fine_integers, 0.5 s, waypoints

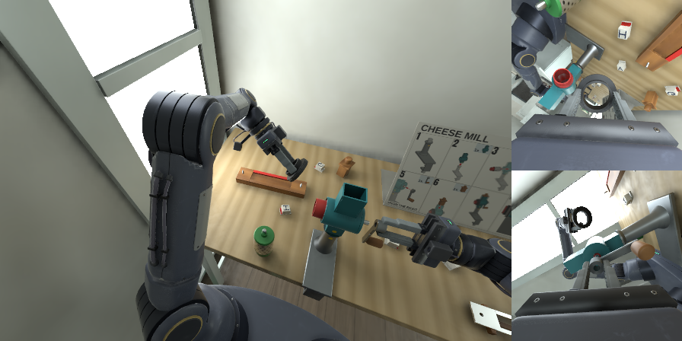R 368 -182 1070, -1 100 0, -40 0 -92, 25. L 476 73 1087, -20 -77 -60, 88 13 -46, 57. Base. Camera 47 26 1521, 63 23 -74, 35 -94 0
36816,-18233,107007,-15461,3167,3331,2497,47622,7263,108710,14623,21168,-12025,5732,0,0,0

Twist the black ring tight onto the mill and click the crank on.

36755,-18174,107038,-15480,3172,3329,0,41425,5889,108857,7326,24656,-17271,4747,1,-2,2
